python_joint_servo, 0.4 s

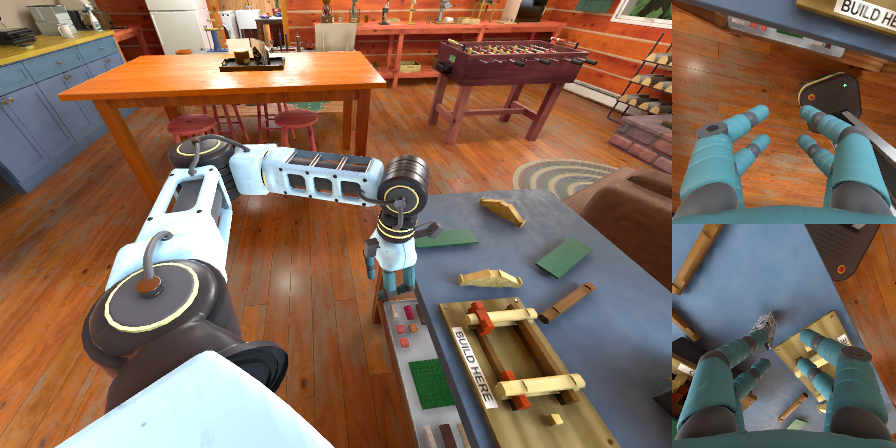R joints 93 54 -82 121 -84 98 138, 397 -175 189, 1 -1 -100, -34 94 -1, 32, tips 19 -24 131, 19 24 131, -19 24 131, -19 -24 131. L joints 86 70 -84 128 -90 92 -55, 381 243 140, 0 0 -100, -37 -93 0, 31, tips 18 24 131, 19 -23 131, -19 -24 131, -19 24 131. Torso joints 664. Base. Head 50 42. Camera 107 63 571, 48 57 -67, 77 -64 0
right.servo_j([1.621, 0.944, -1.432, 2.119, -1.462, 1.710, 2.408])
right.gripper.move(0.032)
right.move_thumb(0.019, -0.024, 0.131)
right.move_index(0.019, 0.024, 0.131)
right.move_middle(-0.019, 0.024, 0.131)
right.move_ring(-0.019, -0.024, 0.131)
left.servo_j([1.497, 1.224, -1.462, 2.226, -1.571, 1.613, -0.952])
left.gripper.move(0.031)
left.move_thumb(0.018, 0.024, 0.131)
left.move_index(0.019, -0.023, 0.131)
left.move_middle(-0.019, -0.024, 0.131)
left.move_ring(-0.019, 0.024, 0.131)
torso.move(0.664)
base.move(0.000, 0.000, 0.000)
head.move(0.874, 0.732)

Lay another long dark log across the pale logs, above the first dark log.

right.servo_j([1.622, 0.942, -1.432, 2.118, -1.462, 1.710, 2.409])
right.move_middle(-0.019, 0.023, 0.131)
left.servo_j([1.497, 1.224, -1.463, 2.225, -1.571, 1.613, -0.953])
left.move_index(0.019, -0.024, 0.131)
left.move_ring(-0.019, 0.025, 0.131)
base.move(0.007, -0.025, 0.069)
